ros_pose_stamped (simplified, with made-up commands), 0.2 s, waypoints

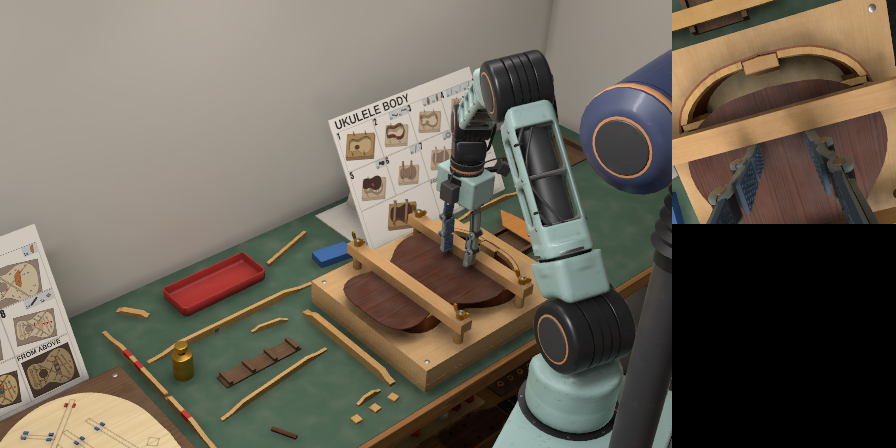R 363 -397 72, 0 0 -100, -92 39 0, 50. Base. Camera -154 1111 1216, 38 -73 -57, -88 -47 1
pose: {position: {x: 0.3632, y: -0.3971, z: 0.0720}, orientation: {x: -0.554, y: 0.833, z: 0.002, w: 0.000}}
gripper: {position: 0.0500}
base: {forward: 0.0000, left: 0.0000, turn_left: 0.000}

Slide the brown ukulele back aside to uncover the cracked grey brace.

pose: {position: {x: 0.3663, y: -0.3906, z: 0.0548}, orientation: {x: -0.554, y: 0.833, z: 0.002, w: 0.002}}
base: {forward: -0.0001, left: -0.0001, turn_left: 0.000}
